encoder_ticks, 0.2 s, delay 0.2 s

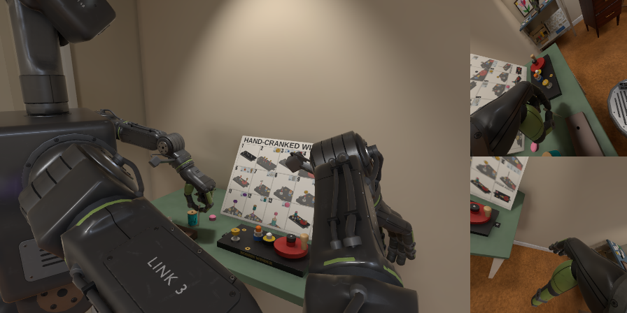R joints 40 76 -29 125 64 -79 42, 433 -331 968, -1 0 -100, 100 1 -1, 96, tips 15 -12 123, 21 106 124, 4 106 125, -13 107 122, -28 104 102. L joints 85 70 -97 131 77 -45 7, 367 167 885, -1 0 -100, -54 84 0, 0, tips 17 -37 106, 19 -53 108, 7 -44 63, -10 -43 56, -22 -42 51. Torso joints 379. Base. Camera 17 -589 1264, 52 82 -24, 85 -53 -1
2507,2909,1722,3472,2774,1151,2522,96,15,-12,123,21,106,124,4,106,125,-13,107,122,-28,104,102,3017,2839,940,3534,2927,1531,2122,0,17,-37,106,19,-53,108,7,-44,63,-10,-43,56,-22,-42,51,379,0,0,2048

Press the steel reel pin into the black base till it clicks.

2507,2909,1721,3472,2774,1152,2522,96,15,-12,123,21,106,124,4,106,125,-13,107,122,-28,104,102,3011,2744,951,3505,2728,1464,2466,0,18,-42,103,20,-47,105,7,-45,63,-10,-43,56,-22,-42,50,379,0,0,2048
